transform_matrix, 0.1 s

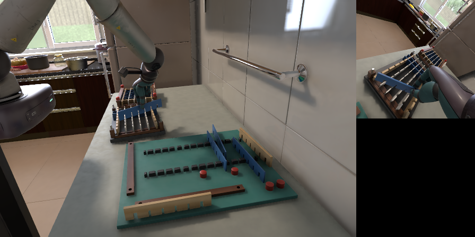R 435 233 129, -4 5 -100, -41 91 6, 0, tips 15 40 125, 17 54 126, 7 44 66, -10 40 60, -21 40 55. Base. Camera 490 -651 437, 10 91 -40, 99 -13 -6
matrix: -0.912 -0.408 -0.038 0.435 -0.409 0.911 0.046 0.233 0.016 0.058 -0.998 0.129; gripper: 0.000; thumb: 0.015 0.040 0.125; index: 0.017 0.054 0.126; middle: 0.007 0.044 0.066; ring: -0.010 0.040 0.060; little: -0.021 0.040 0.055
base: 0.000 0.000 0.000

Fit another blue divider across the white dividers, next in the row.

matrix: -0.983 -0.184 -0.023 0.414 -0.185 0.981 0.064 0.288 0.011 0.068 -0.998 0.129; thumb: 0.016 0.049 0.122; index: 0.018 0.044 0.123; little: -0.020 0.040 0.056
